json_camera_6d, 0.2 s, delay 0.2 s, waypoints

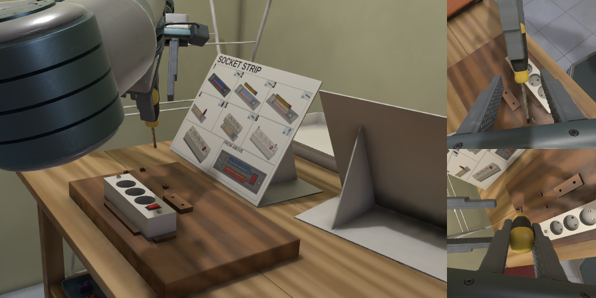R -129 -76 879, -6 46 89, -14 88 -46, 29. L -133 -106 936, 1 92 -38, -100 -2 -8, 56. Base. Camera 463, 5 -95 -32
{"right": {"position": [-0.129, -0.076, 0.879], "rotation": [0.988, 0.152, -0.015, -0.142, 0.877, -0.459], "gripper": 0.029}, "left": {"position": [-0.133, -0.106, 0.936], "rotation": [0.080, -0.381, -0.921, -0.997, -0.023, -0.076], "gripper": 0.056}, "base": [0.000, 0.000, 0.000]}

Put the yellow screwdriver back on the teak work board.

{"right": {"position": [-0.130, -0.078, 0.881], "rotation": [0.987, 0.158, -0.012, -0.145, 0.875, -0.461], "gripper": 0.019}, "left": {"position": [-0.134, -0.106, 0.937], "rotation": [0.078, -0.384, -0.920, -0.997, -0.022, -0.076], "gripper": 0.056}, "base": [0.000, 0.000, -0.001]}
